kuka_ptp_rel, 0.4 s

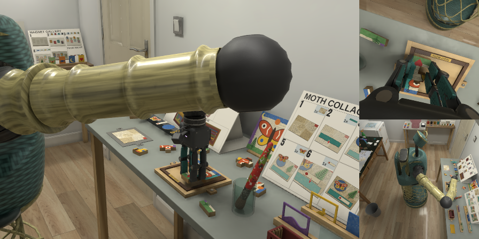R joints 117 60 52 131 91 71 71, 548 -256 853, -1 0 -100, 8 100 0, 39. Torso joints 584. Camera -67 -1032 1355, 56 76 -33, 81 -59 1

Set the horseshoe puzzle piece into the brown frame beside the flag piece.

PTP_REL {A1 -0.72, A2 -0.22, A3 -0.50, A4 -0.08, A5 -0.95, A6 -0.76, A7 0.32}
GRIP(32.8)
